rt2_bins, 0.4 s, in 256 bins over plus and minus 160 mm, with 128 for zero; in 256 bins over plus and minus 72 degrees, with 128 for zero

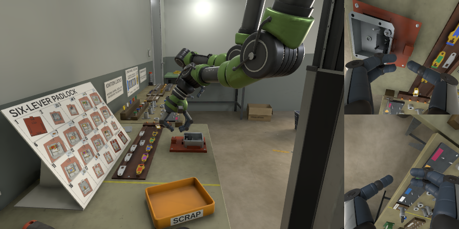R 296 -542 108, 0 0 -100, 85 53 0, 32, tips 0 -25 130, 12 24 131, -12 24 131. L 378 -174 53, -1 0 -100, 98 18 -1, 20, tips 0 19 128, 12 -18 130, -12 -17 130. Base. Camera 330 602 372, 8 -95 -30, -100 -8 -2

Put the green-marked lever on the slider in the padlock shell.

0 128 128 128 128 128 128 189 128 128 128 128 128 128 128 128 128 183 129 124 128 128 115 214 128 129 129 128 126 129 128 126 128 128 128 128
